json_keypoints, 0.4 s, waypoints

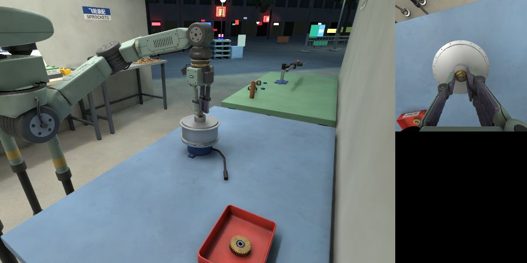R 663 288 973, 0 0 -100, 47 88 0, 24. Base. Camera 851 -433 1234, -24 87 -43, 96 26 0
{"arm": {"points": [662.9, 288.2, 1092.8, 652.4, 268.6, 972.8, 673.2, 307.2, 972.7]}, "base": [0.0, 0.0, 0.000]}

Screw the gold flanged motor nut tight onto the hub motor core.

{"arm": {"points": [662.7, 288.2, 1092.8, 657.8, 278.9, 972.8, 667.5, 296.9, 972.8]}}
